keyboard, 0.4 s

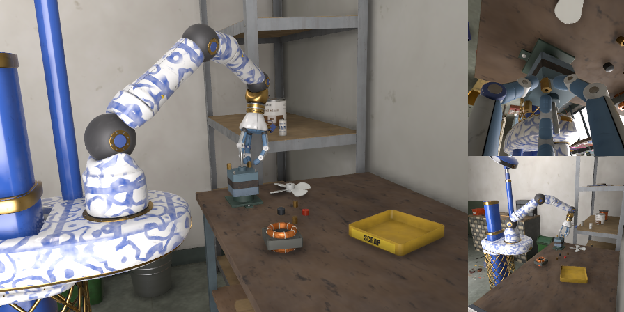R 37 297 1291, -15 96 -25, 25 -21 -95, 24, tips 0 -20 147, 17 10 147, -17 10 147. Base. Camera 420, -1 21 98, 100 5 0

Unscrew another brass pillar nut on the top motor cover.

> a1 f5 s1 x1 thumb 0 2 0 index -2 -1 0 middle 2 -1 0
